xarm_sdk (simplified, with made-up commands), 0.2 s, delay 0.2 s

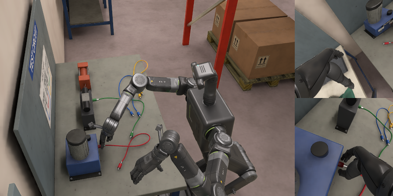R 608 -73 903, 28 28 -92, -9 -94 -31, 31, tips 15 24 125, 23 70 126, 6 70 126, -10 40 66, -21 39 59. L 434 353 1191, -12 0 -99, -99 0 12, 96, tips 15 12 123, 21 -106 124, 4 -106 125, -13 -107 122, -28 -104 102. Base. Camera 600 1041 2264, -17 -72 -67, -98 22 1
right.set_servo_cartesian([608.2, -72.6, 903.4, -161.1, -13.9, -10.2])
right.set_gripper_position(279)
right.move_thumb(14.6, 23.6, 124.7)
right.move_index(23.4, 69.8, 125.8)
right.move_middle(6.4, 70.4, 125.7)
right.move_ring(-10.0, 40.3, 65.7)
right.move_little(-21.4, 39.2, 59.3)
left.set_servo_cartesian([434.5, 352.6, 1191.4, 173.0, 0.0, -89.9])
left.set_gripper_position(850)
left.move_thumb(15.0, 12.0, 123.1)
left.move_index(21.1, -105.7, 124.2)
left.move_middle(4.0, -106.2, 125.3)
left.move_ring(-12.5, -106.9, 121.5)
left.move_little(-28.1, -104.4, 102.2)
base.move(0.0, 0.0, 0.0)

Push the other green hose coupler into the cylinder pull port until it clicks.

right.set_servo_cartesian([581.0, -79.3, 938.4, -162.6, -14.0, -5.7])
right.set_gripper_position(277)
right.move_thumb(14.8, 23.0, 124.4)
right.move_index(23.4, 69.7, 125.8)
right.move_ring(-10.0, 40.3, 65.8)
right.move_little(-21.5, 39.2, 59.1)
left.set_servo_cartesian([434.5, 352.7, 1191.4, 173.0, 0.0, -89.9])
base.move(0.0, 0.1, 0.0)
